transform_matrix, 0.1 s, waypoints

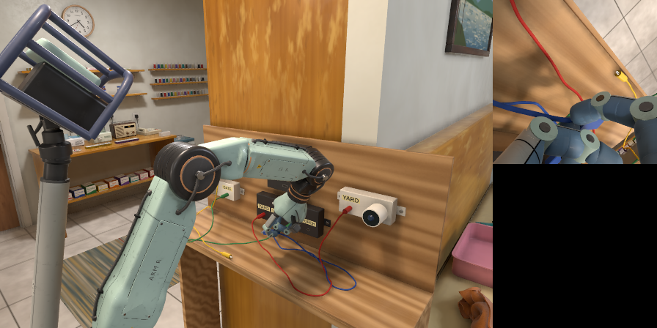R 475 14 942, -8 45 -89, -23 86 46, 14, tips 0 28 101, 8 0 129, -8 -1 129. Base. Camera -190 -503 1393, 71 66 -27, 68 -74 -3
matrix: -0.970 -0.230 -0.076 0.475 -0.239 0.859 0.453 0.014 -0.038 0.457 -0.888 0.942; gripper: 0.014; thumb: 0.000 0.028 0.101; index: 0.008 0.000 0.129; middle: -0.008 -0.001 0.129
base: 0.000 0.000 0.000

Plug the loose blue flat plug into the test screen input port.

matrix: -0.996 0.036 0.075 0.483 0.067 0.883 0.465 0.028 -0.050 0.469 -0.882 0.962; gripper: 0.012; thumb: 0.000 0.028 0.102; index: -0.007 -0.002 0.118; middle: 0.007 0.000 0.119
